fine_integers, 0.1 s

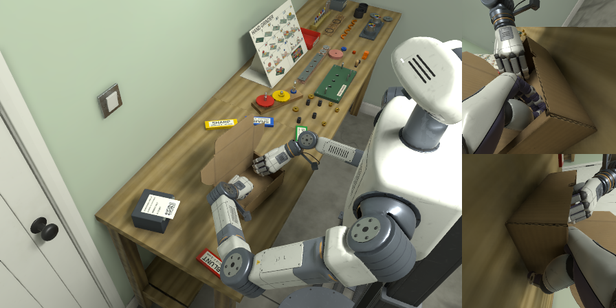R 441 -283 21, 65 -19 -74, 28 96 1, 24, tips 15 26 124, 21 66 125, 4 65 125, -13 67 121, -28 69 109. L 463 -123 17, 17 -27 -95, 37 91 -20, 0, tips 12 -44 122, 20 -53 124, 4 -56 125, -12 -56 121, -28 -58 109. Base. Camera 190 669 1136, 26 -63 -73, -92 -39 2
44141,-28342,2127,3449,23776,-1270,2405,1542,2637,12425,2110,6552,12506,369,6532,12501,-1256,6684,12108,-2772,6861,10927,46310,-12334,1662,5151,28555,-3564,0,1249,-4362,12222,2020,-5273,12408,393,-5566,12465,-1210,-5629,12134,-2789,-5831,10943,0,0,0

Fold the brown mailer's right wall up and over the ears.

44458,-28859,-303,3504,23390,-950,2416,1574,2603,12436,2064,6607,12497,370,6574,12496,-1254,6695,12105,-2814,6861,10928,46451,-11990,-347,5252,28721,-3160,0,1531,-4072,12332,2122,-5377,12504,401,-5561,12433,-1211,-5622,12136,-2744,-5905,10943,1,5,2
